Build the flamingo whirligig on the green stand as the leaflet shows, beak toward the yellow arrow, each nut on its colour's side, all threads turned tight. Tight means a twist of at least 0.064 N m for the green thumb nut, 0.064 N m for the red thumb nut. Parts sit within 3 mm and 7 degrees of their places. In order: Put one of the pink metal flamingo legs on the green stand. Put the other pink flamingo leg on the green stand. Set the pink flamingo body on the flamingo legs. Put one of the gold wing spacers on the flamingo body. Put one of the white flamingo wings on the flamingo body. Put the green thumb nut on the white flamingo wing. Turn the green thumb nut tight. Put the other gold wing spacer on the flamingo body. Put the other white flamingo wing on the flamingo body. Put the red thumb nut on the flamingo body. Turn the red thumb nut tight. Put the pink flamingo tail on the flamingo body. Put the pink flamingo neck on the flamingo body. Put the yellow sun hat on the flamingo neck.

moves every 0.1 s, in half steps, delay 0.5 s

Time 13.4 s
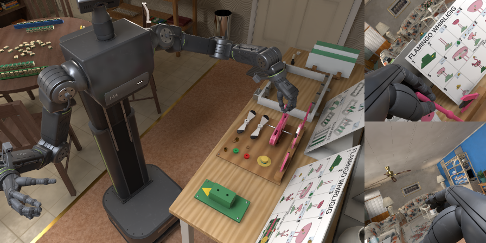C544 R404650341597524499508465407081t513490603i518589604m503590605r489590602l476588586e364697419 L584676437507599490437512577000t513466604i520454606m506454605r492465547l482465543e535659523

L392514413490530501500
L389516416496530502500
L385518420502528502500
L383520424508528503500
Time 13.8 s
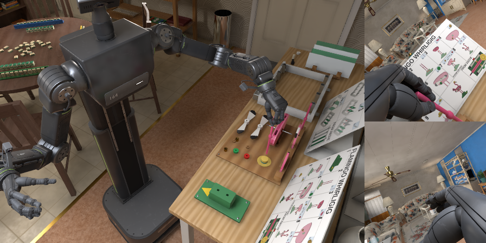C544 R404650341597524499508465407081t513490603i518589604m503590605r489590602l476588586e364697419 L571677422505598480448519583000t513466604i520454606m506454605r492465547l482465543e534664518

L379518428516526501500e507500422
L376516434522524499500e522472417
L380514440530520494500e528454412
L391516451533516492500e524448407
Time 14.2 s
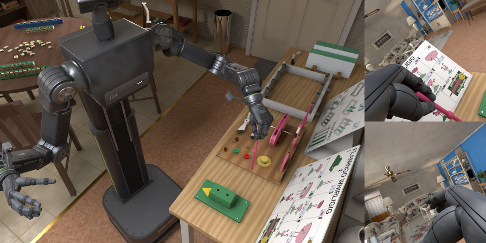C544 R404650341597524499508465407081t513490603i518589604m503590605r489590602l476588586e364697419 L551679406500597476464522590000t513465604i520454606m506454605r492465547l482465543e532671506

L422530467527512492500e519458433
L453542483e512470465
L480536495e507484490
hold
